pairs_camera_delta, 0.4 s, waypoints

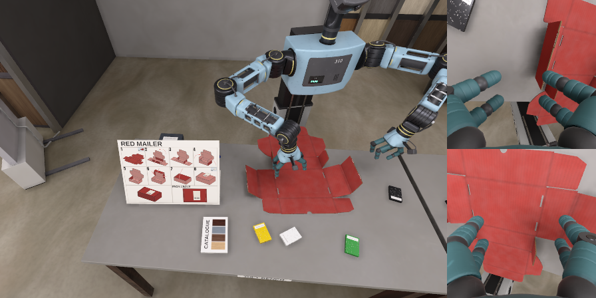R 275 77 1009, 23 61 76, -97 25 9, 99, tips 19 -58 132, 19 57 132, -19 58 132, -19 -58 132. L 669 27 1040, -25 67 70, -96 -5 -29, 48, tips 19 32 119, 19 -32 119, -19 -32 119, -19 31 118. Base. Camera 986, -1 -66 -75

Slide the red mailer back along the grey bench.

R: position x=+63 y=-6 z=+22 rotation rx=-0.7 ry=-2.9 rz=+8.7 grip=+13 thumb thumb_x=+0 thumb_y=-8 thumb_z=-1 index index_x=+0 index_y=+7 index_z=-1 middle middle_x=+0 middle_y=+7 middle_z=-1 ring ring_x=+0 ring_y=-7 ring_z=-1 | L: position x=+1 y=+1 z=+0 grip=-14 thumb thumb_x=+0 thumb_y=-8 thumb_z=-9 index index_x=+0 index_y=+9 index_z=-8 middle middle_x=+0 middle_y=+9 middle_z=-8 ring ring_x=+0 ring_y=-9 ring_z=-8 | base forward=+0 left=+0 turn_left=+0.0
